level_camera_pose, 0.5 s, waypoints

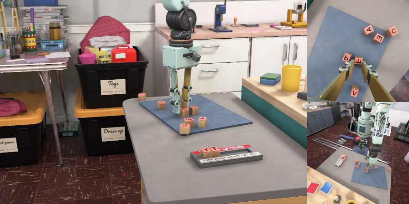R 100 468 1462, 0 100 0, -79 0 -62, 31. Base. Camera 1225, 0 29 96, 100 2 0
R525617615500600500421500438031 B500500500

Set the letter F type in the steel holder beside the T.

R525615615500600500421500439026
